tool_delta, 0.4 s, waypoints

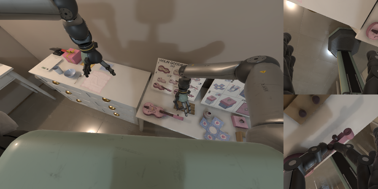R 297 702 291, 5 89 -45, 59 -39 -71, 8, tips 0 -14 144, 23 78 145, 0 11 146, -23 79 145. L -238 404 385, 0 100 0, 100 0 -6, 126, tips 0 76 145, 23 -74 147, 0 -74 147, -23 -74 147. Base. Camera 798, 0 86 51, 100 0 0

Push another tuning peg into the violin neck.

R483494498479498441492t500512495i500500500m500482492r500500500 L500500500 B500500500
